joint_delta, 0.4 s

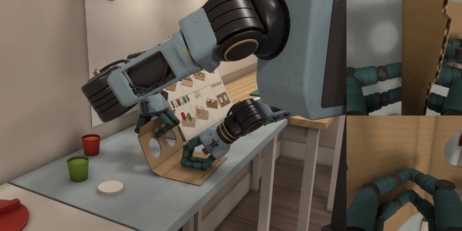R joints 46 11 -97 102 2 -65 69, 380 139 872, 56 43 -70, 55 43 71, 0, tips 18 2 128, 19 10 132, -19 10 132, -19 2 126. L joints 47 41 -54 91 74 -98 77, 453 196 921, -21 -15 -97, -77 -58 26, 0, tips 19 9 105, 19 -5 103, -19 -6 103, -19 8 105. Torso joints 773. Base. Camera -490 626 1307, 86 -43 -29, -45 -90 0

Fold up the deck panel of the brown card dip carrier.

R496501497493486511508500t500520486i500458468m500458468r500527477 L475522483628444510594500t500495496i500509493m500509492r500486487 B500500500
